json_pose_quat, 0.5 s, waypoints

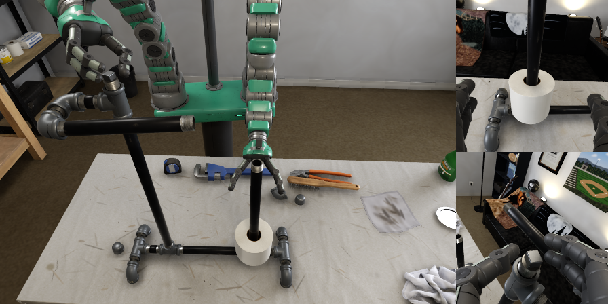R 777 -154 674, 80 49 -35, 60 -70 39, 28, tips 0 -23 146, 12 22 147, -12 22 147. L 696 126 223, 92 -13 -38, -14 -99 0, 126, tips 0 75 146, 12 -74 147, -12 -74 147. Camera 1261 41 925, -72 1 -70, 4 100 -4
{"right": {"position": [0.777, -0.154, 0.674], "rotation": [0.037, -0.724, -0.386, -0.571], "gripper": 0.028, "thumb": [0.000, -0.023, 0.146], "index": [0.012, 0.022, 0.147], "middle": [-0.012, 0.022, 0.147]}, "left": {"position": [0.696, 0.126, 0.223], "rotation": [0.039, 0.828, -0.059, 0.557], "gripper": 0.126, "thumb": [0.000, 0.075, 0.146], "index": [0.012, -0.074, 0.147], "middle": [-0.012, -0.074, 0.147]}}

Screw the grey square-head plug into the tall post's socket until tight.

{"right": {"position": [0.777, -0.156, 0.675], "rotation": [0.123, -0.656, -0.493, -0.558], "gripper": 0.029, "index": [0.012, 0.023, 0.147]}, "left": {"position": [0.696, 0.126, 0.222], "middle": [-0.012, -0.073, 0.147]}}
